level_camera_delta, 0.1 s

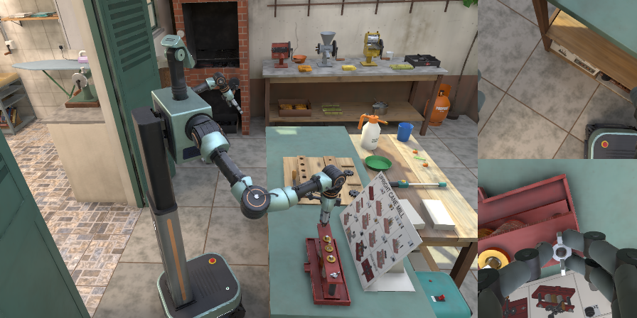R 316 946 996, -3 100 4, 30 -2 95, 7, tips 0 -12 145, 12 12 146, -12 13 146. L -50 847 1966, 39 90 20, 45 0 -89, 126, tips 0 75 145, 12 -74 147, -12 -74 147. Base. Camera 1100, -2 53 85, 100 4 0

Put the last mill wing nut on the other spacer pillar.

R500506500500500500493t500509496i500493497m500492497 L500500500 B500500500
